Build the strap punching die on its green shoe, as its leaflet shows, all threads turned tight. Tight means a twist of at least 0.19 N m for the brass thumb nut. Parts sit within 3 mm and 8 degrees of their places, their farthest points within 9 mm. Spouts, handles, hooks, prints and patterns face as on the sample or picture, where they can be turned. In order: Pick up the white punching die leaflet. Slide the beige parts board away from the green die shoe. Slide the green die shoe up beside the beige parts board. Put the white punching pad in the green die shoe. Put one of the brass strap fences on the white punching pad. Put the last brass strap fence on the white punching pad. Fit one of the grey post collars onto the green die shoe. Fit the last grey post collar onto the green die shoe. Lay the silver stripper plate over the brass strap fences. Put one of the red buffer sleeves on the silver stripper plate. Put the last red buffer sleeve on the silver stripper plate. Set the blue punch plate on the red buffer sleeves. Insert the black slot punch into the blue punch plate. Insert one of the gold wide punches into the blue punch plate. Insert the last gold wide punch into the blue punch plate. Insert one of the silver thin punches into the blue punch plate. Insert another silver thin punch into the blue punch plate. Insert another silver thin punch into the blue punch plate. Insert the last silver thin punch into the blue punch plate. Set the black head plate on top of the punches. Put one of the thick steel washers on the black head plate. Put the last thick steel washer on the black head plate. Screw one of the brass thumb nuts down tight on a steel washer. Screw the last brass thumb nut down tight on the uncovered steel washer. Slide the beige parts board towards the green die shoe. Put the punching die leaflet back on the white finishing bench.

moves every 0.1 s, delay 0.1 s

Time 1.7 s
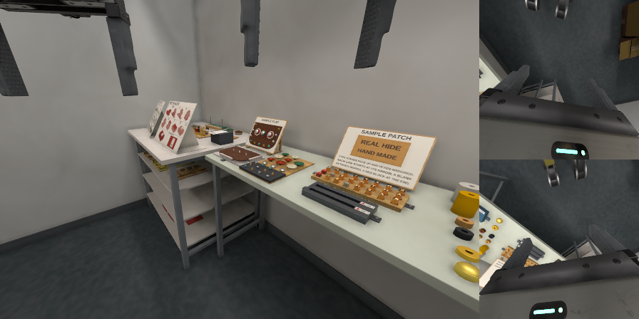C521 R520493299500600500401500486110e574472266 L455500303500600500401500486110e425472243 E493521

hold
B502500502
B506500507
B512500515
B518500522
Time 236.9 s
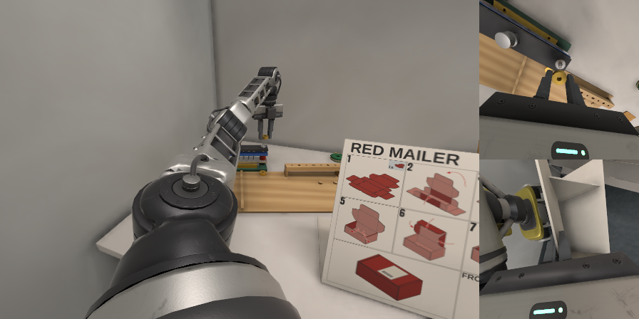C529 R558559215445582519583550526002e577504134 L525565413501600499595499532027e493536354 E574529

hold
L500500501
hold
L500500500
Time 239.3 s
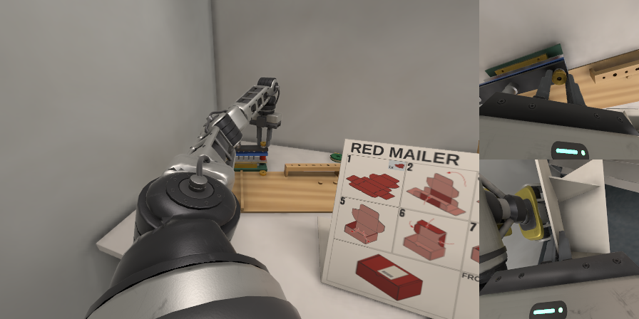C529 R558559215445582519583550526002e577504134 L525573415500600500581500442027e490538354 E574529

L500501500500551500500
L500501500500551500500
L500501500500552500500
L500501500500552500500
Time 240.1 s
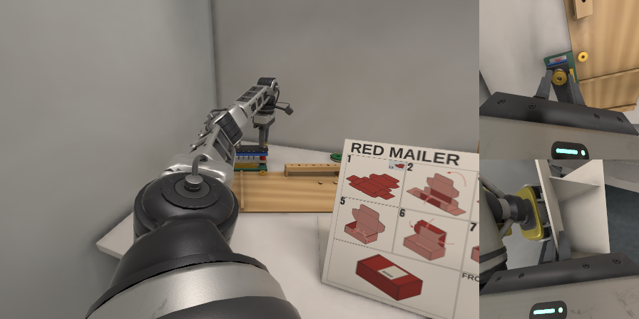C529 R558559215445582519583550526002e577504134 L525573415500600500447500415027e490537354 E574529

L501500499500551500500
L501500499500551500500
L501501499500552500500
L500501499500552500500
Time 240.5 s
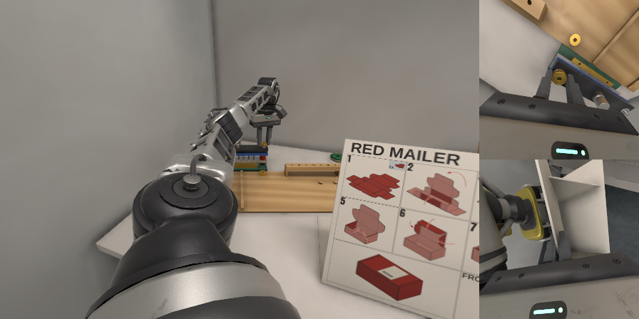C529 R558559215445582519583550526002e577504134 L525573415500600500403500475027e490537354 E574529

L500501499500548500500
L500501499499530500500
L500500499499512500500
hold
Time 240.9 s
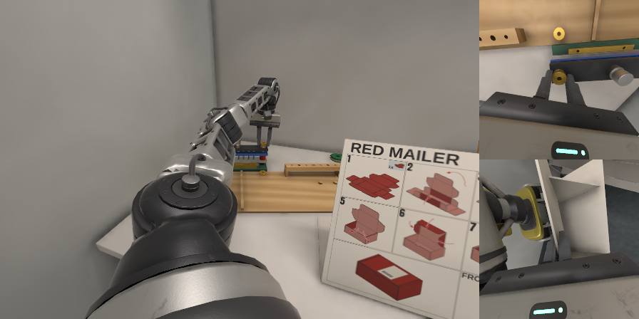C529 R558559215445582519583550526002e577504134 L525573415500600500404500529027e490536354 E574529

hold
L500501499500499500510
L500501499500499500509
hold
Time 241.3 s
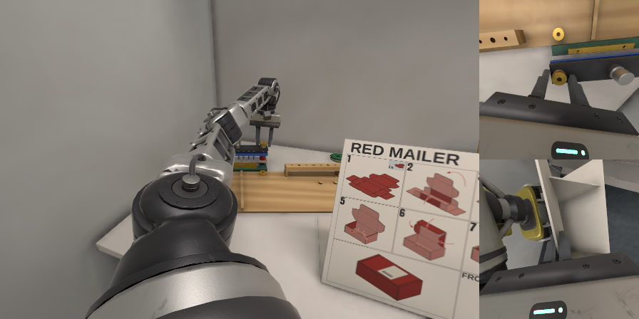C529 R558559215445582519583550526002e577504134 L525573415500600500405500530037e490536354 E574529

hold
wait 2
L500500500500478500500
L500500500500455500500
L500500500500445500500
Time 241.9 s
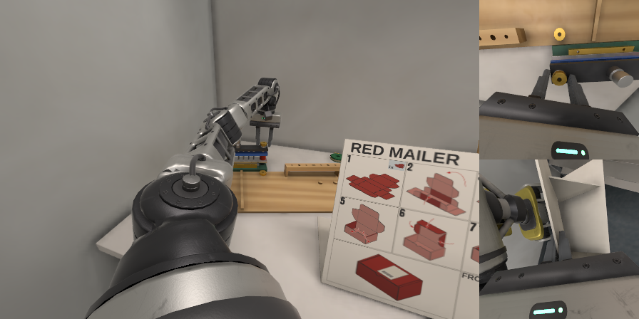C529 R558559215445582519583550526002e577504134 L525573415500600500402500518036e490537354 E574529

L500500500500444500500
L500500500500444500500
L499500500500445500500
L499500500500445500500
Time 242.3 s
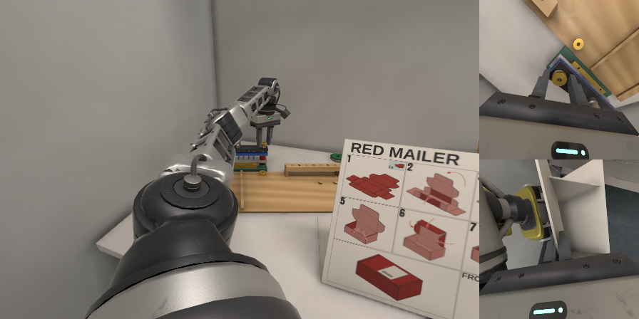C529 R558559215445582519583550526002e577504134 L525573415500600500420500441036e490537354 E574529

L500500500500444500500
L500500500500444500500
L500500500500445500500
L500500500500445500500
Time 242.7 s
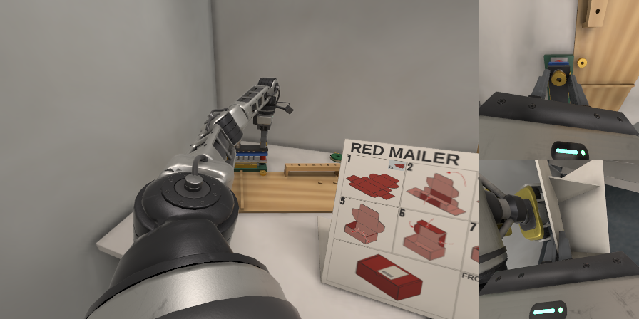C529 R558559215445582519583550526002e577504134 L525573415500600500489500401036e490537354 E574529

L500500500500444500500
L500500500500444500500
L500500500500445500500
L500500500500445500500
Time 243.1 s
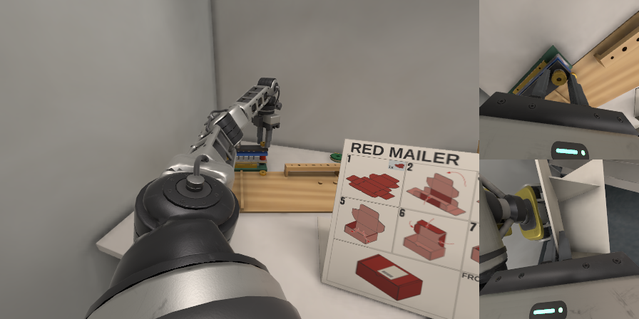C529 R558559215445582519583550526002e577504134 L525573415500600500565500424036e491538354 E574529

L500500500500444500500
L500500500500444500500
L500500500500445500500
L500500500500445501500
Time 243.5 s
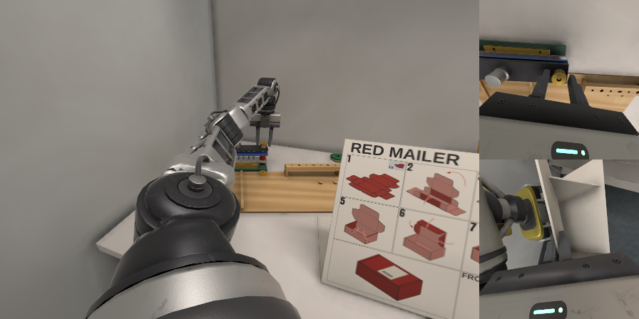C529 R558559215445582519583550526002e577504134 L525573415500600500600500495036e491538354 E574529

L500500500500445501500
L500500500500444500500
L499500500500444500500
L500500500500445500500
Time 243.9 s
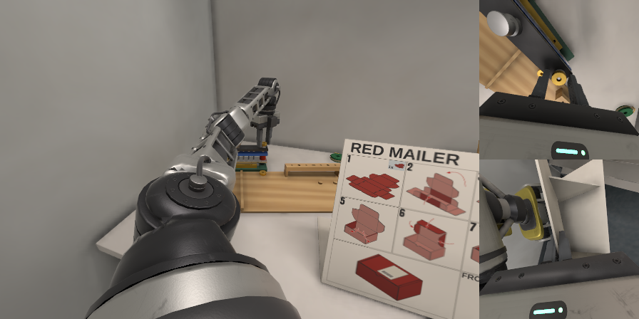C529 R558559215445582519583550526002e577504134 L525573415500600500572500570036e491539354 E574529

L500500500500445500500
L500500500500444500500
L499500500500444500500
L500500500500444500500
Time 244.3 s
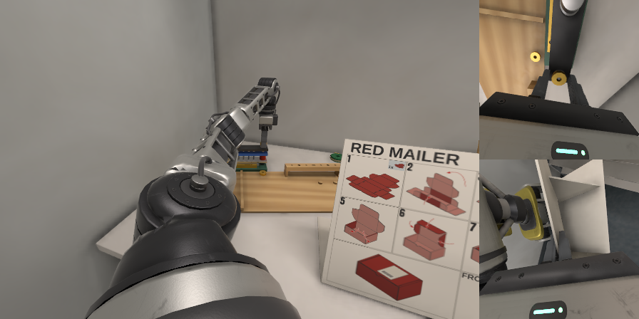C529 R558559215445582519583550526002e577504134 L525573415500600500498500600036e492539354 E574529

L500500500500448500500
L500500499500468500500
L500500499500488500500
hold
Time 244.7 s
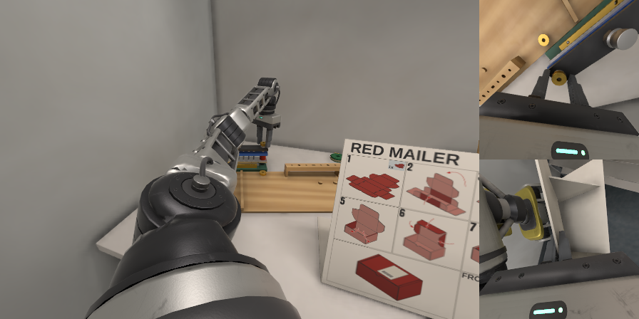C529 R558559215445582519583550526002e577504134 L525573415500600500435500576036e492540354 E574529

L500500500500500500494
hold
L500500500500501500494
L500500500500500500494
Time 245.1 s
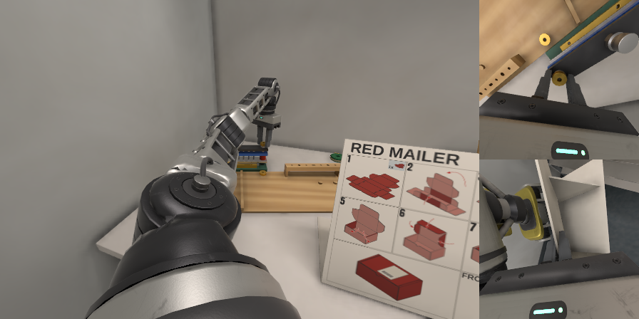C529 R558559215445582519583550526002e577504134 L525573415500600500434500575030e492540354 E574529

L500500500500500500494
hold
L500500500500500500494
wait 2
L500500500500523500500
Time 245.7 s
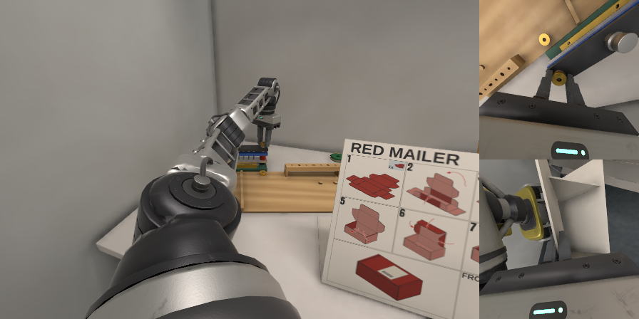C529 R558559215445582519583550526002e577504134 L525573415500600500434500575027e492540354 E574529

L500500500500546500500
L500500500500555500500
L500500500500555500500
L500500500500555500500
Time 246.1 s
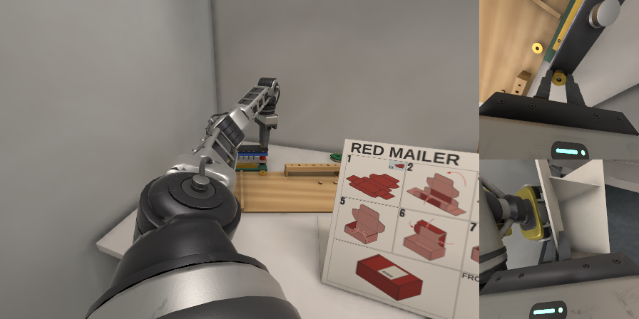C529 R558559215445582519583550526002e577504134 L525573415500600500481500598027e491539354 E574529

L500500500500555500500
L500500499500555500500
L500500499500556500500
L500500499500556500500
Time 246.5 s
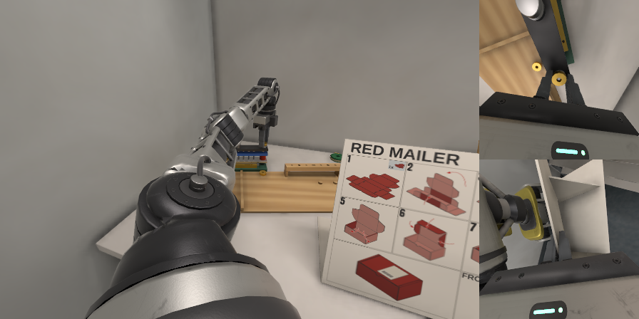C529 R558559215445582519583550526002e577504134 L525573415500600500558500582027e491539354 E574529

L500500499500555500500
L500500499500555500500
L500500499500556500500
L500500499500556500500
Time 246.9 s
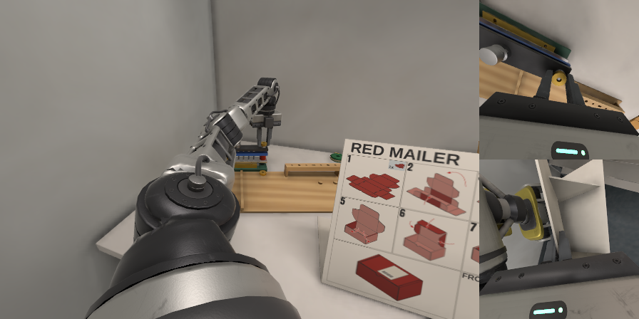C529 R558559215445582519583550526002e577504134 L525573415500600501599500514027e490538354 E574529

L500500499500555500500
L500500499500555500500
L499500499500555500500
L499500499500556501500
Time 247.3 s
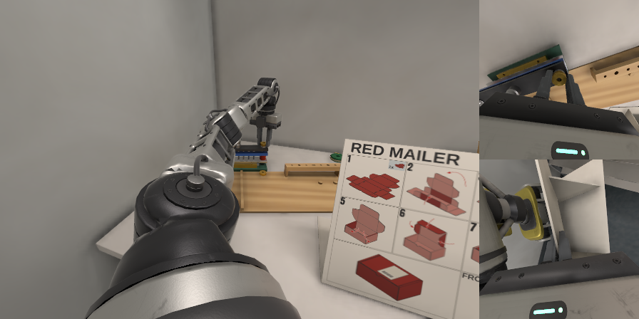C529 R558559215445582519583550526002e577504134 L525573415501600500578500437027e490538354 E574529

L499500499500556501500
L499500499500555501500
L499500499500555500500
L499500500500555500500
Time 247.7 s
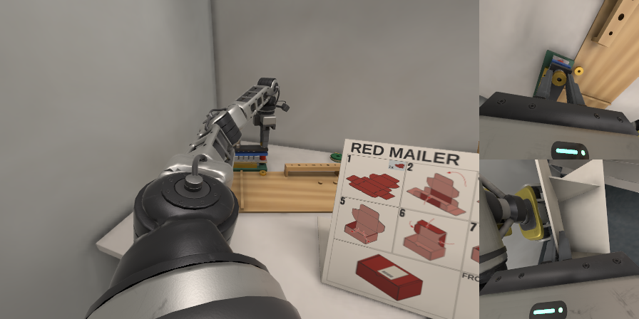C529 R558559215445582519583550526002e577504134 L525573415500600500507500400027e490537354 E574529

L499500500500555501500
L499500500500556501500
L499500500500556500500
L499500500500555500500
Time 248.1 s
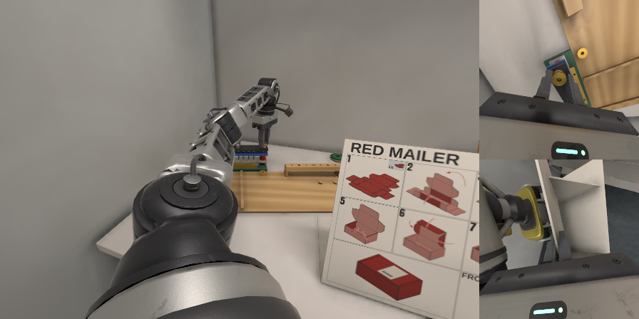C529 R558559215445582519583550526002e577504134 L525573415500600500432500427027e490537354 E574529

L499500500500555500500
L500500500500555500500
L500500500500552500500
L500500500500533500500
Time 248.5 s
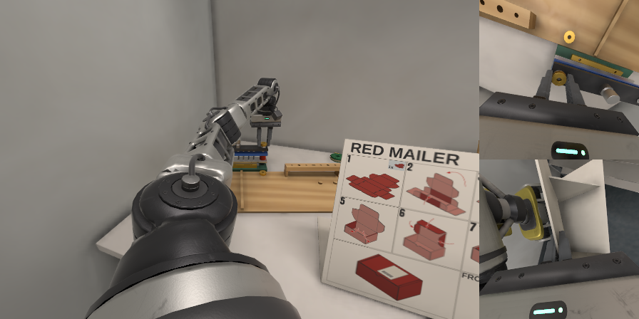C529 R558559215445582519583550526002e577504134 L525573415500600500400500499027e489536354 E574529

L500500500500512500500
hold
hold
L500500500500500500510
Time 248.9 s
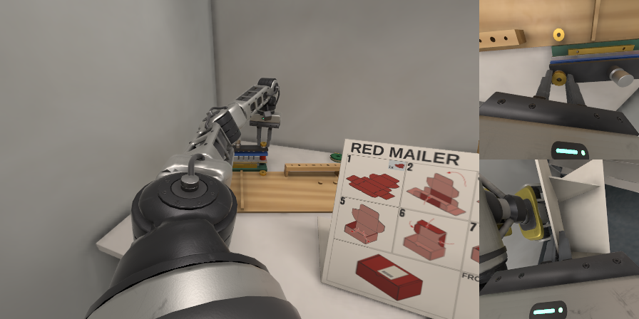C529 R558559215445582519583550526002e577504134 L525573415500600500404500528027e489536354 E574529

hold
hold
hold
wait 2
L500500500500477500500
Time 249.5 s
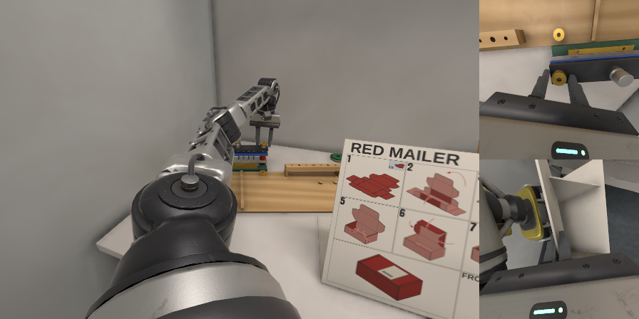C529 R558559215445582519583550526002e577504134 L525573415500600500404500528037e489536354 E574529

L500500500500455500500
L500500500500446500500
L500500500500445500500
L500500500500445500500
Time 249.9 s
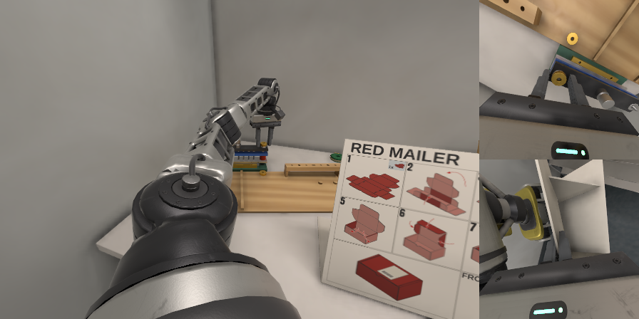C529 R558559215445582519583550526002e577504134 L525573415500600500406500467037e489536354 E574529

L500500501500445500500
L500500501500445500500
L500500500500444500500
L499500500500444500500
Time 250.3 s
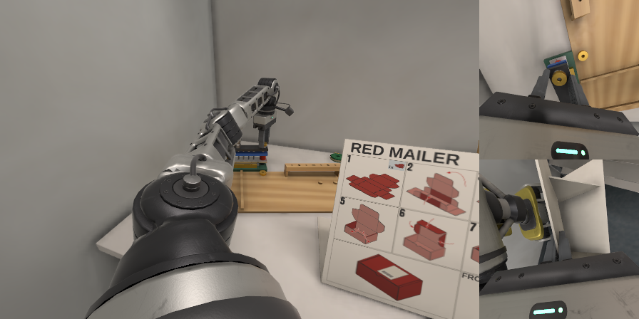C529 R558559215445582519583550526002e577504134 L525573415500600500459500409037e490537354 E574529

L499500500500445500500
L500500500500445500500
L500500501500445500500
L500500501500445500500
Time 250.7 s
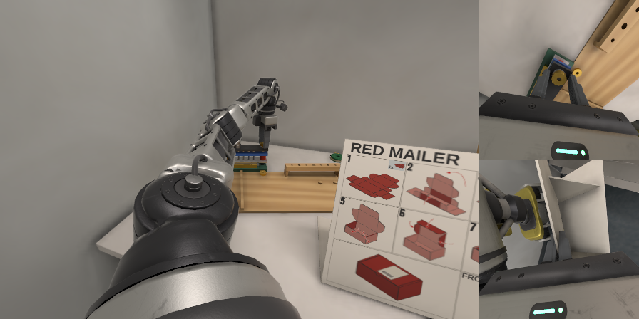C529 R558559215445582519583550526002e577504134 L525573415500600500539500408037e490537354 E574529

L500500500500445500500
L500500500500445500500
L500500500500445500500
L500500500500445500500
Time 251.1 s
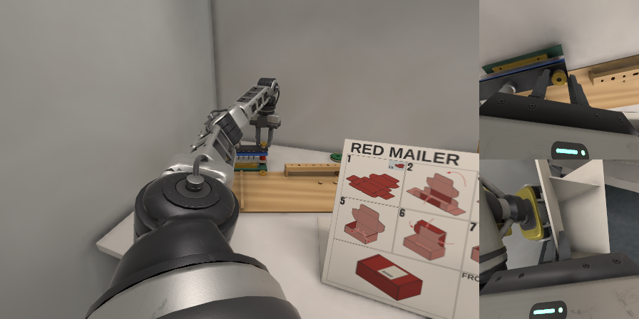C529 R558559215445582519583550526002e577504134 L525573415500600500594500465037e490538354 E574529

L500500500500445500500
L500500500500444500500
L500501500500444501500e504504499
L500500500500445500500
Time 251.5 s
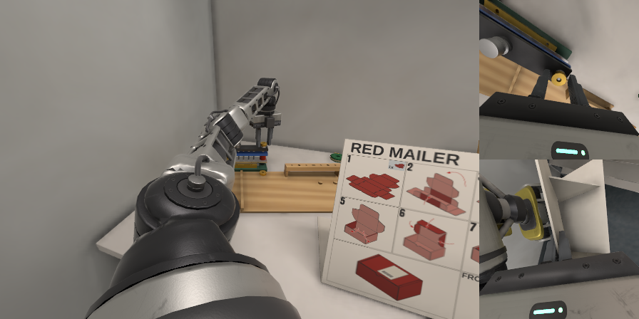C529 R558559215445582519583550526002e577504134 L525573415500600500590500544037e491538354 E574529

L500500500500445500500
L499500500500445500500
L500500500500445500500
L500500500500445500500
